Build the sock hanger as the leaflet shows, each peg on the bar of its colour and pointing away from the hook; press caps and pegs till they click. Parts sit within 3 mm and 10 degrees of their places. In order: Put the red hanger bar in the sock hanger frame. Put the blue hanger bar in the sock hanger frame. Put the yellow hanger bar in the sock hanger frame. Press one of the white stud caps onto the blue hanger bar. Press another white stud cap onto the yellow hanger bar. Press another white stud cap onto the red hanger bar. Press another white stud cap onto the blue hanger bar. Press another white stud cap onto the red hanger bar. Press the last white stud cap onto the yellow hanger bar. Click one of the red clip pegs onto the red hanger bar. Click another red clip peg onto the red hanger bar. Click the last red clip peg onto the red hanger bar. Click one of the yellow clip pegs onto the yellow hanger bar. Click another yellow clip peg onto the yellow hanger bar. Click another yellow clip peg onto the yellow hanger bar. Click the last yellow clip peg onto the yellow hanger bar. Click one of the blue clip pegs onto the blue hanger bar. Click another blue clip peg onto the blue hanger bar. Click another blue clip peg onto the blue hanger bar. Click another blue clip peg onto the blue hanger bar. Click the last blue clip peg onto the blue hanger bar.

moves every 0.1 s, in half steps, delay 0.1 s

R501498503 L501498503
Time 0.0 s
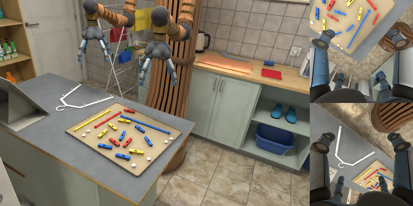C530 R414609578500600500577500436195t500390679i609500679m500609679r391500679e456569668 L510605497500600500423500564195t500610679i610500679m500390679r390500679e549568588

Ri503500499r497500499
Ri513500494r487500494
Ri523500489r477500489
Ri526500486r474500486
Ri522500486r478500486
Ri515500488r485500488
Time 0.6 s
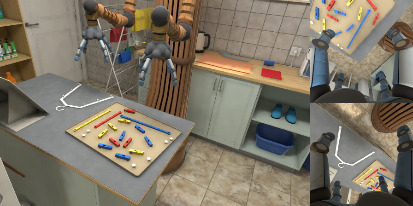C530 R414609578500600500577500436195t500390679i634500667m500609679r366500667e456569668 L510605497500600500423500564195t500610679i610500679m500390679r390500679e549568588

hold
hold
hold
B501502502
B503509505
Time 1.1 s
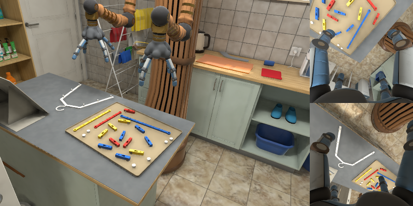C530 R414609577500600500577500437195t500390679i645500657m500609679r355500657e456569668 L510605497500600500423500563195t500610679i610500679m500390679r390500679e549568588

B507518511
B510527516
B513535521
B516542525
B518548530
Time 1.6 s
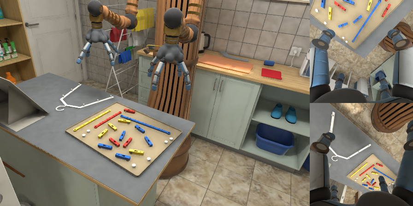C530 R427609559500600500581500441195t500390679i646500657m500609679r354500657e462569654 L527605484500600500419500559195t500610679i610500679m500390679r390500679e559568578

B519553532
B520557534
B521558536
B521559536
B520558536
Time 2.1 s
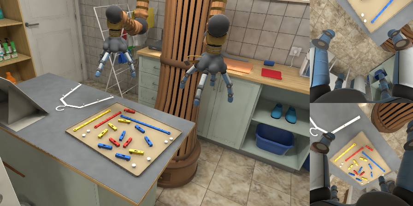C530 R460609519500600500588500452195t500390679i646500657m500609679r354500657e482569620 L568605458500600500412500548195t500610679i610500679m500390679r390500679e587568557

B520556534
B519553532
B517548529
B515541526
B513534522
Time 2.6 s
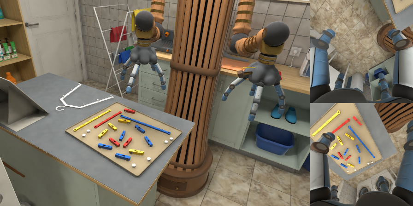C530 R496609486500600500593501463195t500390679i646500657m500609679r354500657e506569588 L611605438500600500407499537195t500610679i610500679m500390679r390500679e618568538

B510527517
B507518511
B504509505
hold
hold
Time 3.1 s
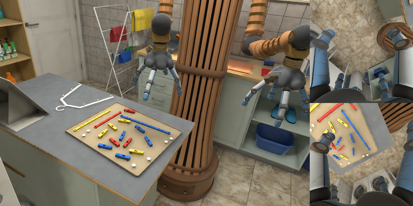C530 R510609474500600500595501467195t500390679i646500657m500609679r354500657e517569575 L627605432500600500405499533195t500610679i610500679m500390679r390500679e632568532

hold
hold
hold
hold
hold
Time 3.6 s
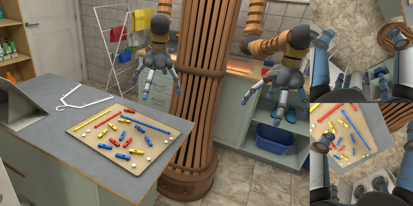C530 R509609475500600500595500467195t500390679i646500657m500609679r354500657e517569575 L626605433500600500405500533195t500610679i610500679m500390679r390500679e632568531

hold
hold
hold
hold
Le489498495
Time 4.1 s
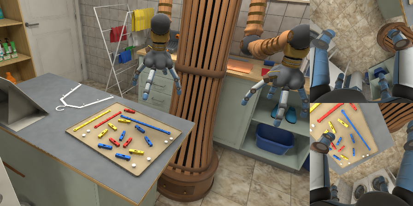C530 R509609475500600500595500467195t500390679i646500657m500609679r354500657e517569575 L627605433500600500405500533195t500610679i610500679m500390679r390500679e632568531

hold
Le484498495
hold
Le480498494
hold
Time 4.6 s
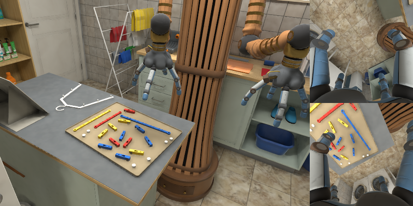C530 R509609475500600500595500467195t500390679i646500657m500609679r354500657e517569575 L627605432500600500405500533195t500610679i610500679m500390679r390500679e630568531

Le480496494
hold
Le479496496
hold
Le475496494
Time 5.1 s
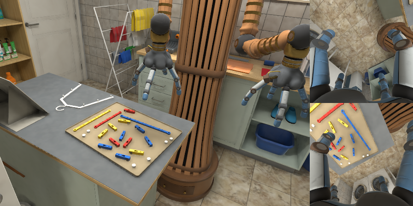C530 R509609475500600500595500467195t500390679i646500657m500609679r354500657e517569575 L627605433500600500405500533195t500610679i610500679m500390679r390500679e625568532

hold
Le475496494
Le471494494
Le471494494
Le474494493
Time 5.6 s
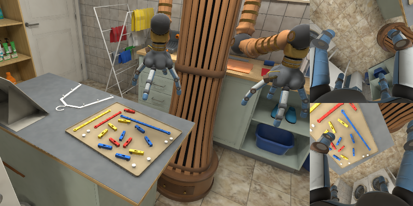C530 R509609475500600500595500467195t500390679i646500657m500609679r354500657e517569575 L627605433500600500405500533195t500610679i610500679m500390679r390500679e619567532

Le472492492
Le471492494
L499498502e469492493
Le466490490
Le465488492
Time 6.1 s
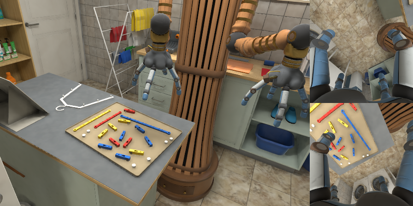C530 R509609475500600500595500467195t500390679i646500657m500609679r354500657e517569575 L627605432500600500406500533195t500610679i610500679m500390679r390500679e613566531

Le463488491
Le461486490
Le459484491
Le457484490
Le456482487
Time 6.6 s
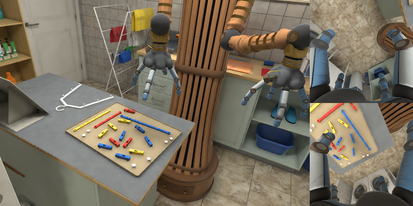C530 R509609475500600500595500467195t500390679i646500657m500609679r354500657e517569575 L627605432500600500405500533195t500610679i610500679m500390679r390500679e603563530

Le456480487
Le455476486
Le455474486
Le453474485
Le454472483
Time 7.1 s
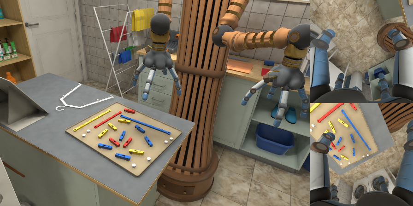C530 R509609475500600500595500467195t500390679i646500657m500609679r354500657e517569575 L627605432499600500406499533195t500610679i610500679m500390679r390500679e592558528

Le455470481
Le455466481
Le456464480
Le457464478
Le457462478
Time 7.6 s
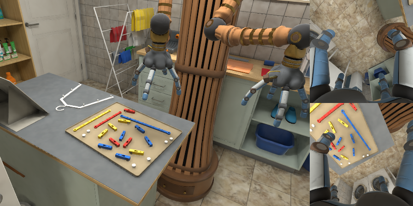C530 R509609475500600500595500467195t500390679i646500657m500609679r354500657e517569575 L627605432499600500406499533195t500610679i610500679m500390679r390500679e579550524

Le458460476
Le461458476
Le462456474
Le465454473
Le468452473
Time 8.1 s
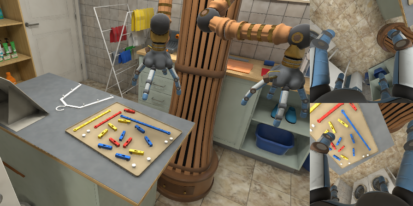C530 R509609475500600500595500467195t500390679i646500657m500609679r354500657e517569575 L626605432499600500406499533195t500610679i610500679m500390679r390500679e568539519

Le469450471
Le471450470
Le474450470
Le477448469
Rt500505500m500496500 Le482454472
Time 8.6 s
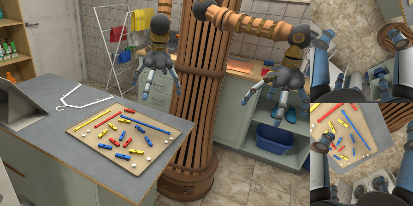C530 R509609475500600500595500467195t500390679i646500657m500609679r354500657e517569575 L626605433499600500406499533195t500610679i610500679m500390679r390500679e559525512

R498498503t500510500m500490500 L501494503
R490496505t500512500m500489500 L501486503
R474490512500502500500t500510500m500489500 L502470504
R465488514t500507500m500489500 L501462503
R475492510t500505500m500489500 L499474502
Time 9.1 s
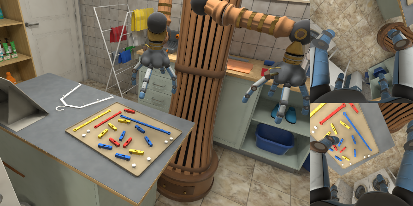C530 R505608476500600500594500467172t500404679i646500657m500596679r354500657e517569575 L627601433500600500405500533195t500610679i610500679m500390679r390500679e556518508

R487496506t500505500m500489500 L501486503
R492498505t500506500m500489500 L501490503
R495496504t500507500m500489500 L502492501
R494496506t500508500m500489500 L502492501
R492496505500502500500t500508500m500489500 L502490504
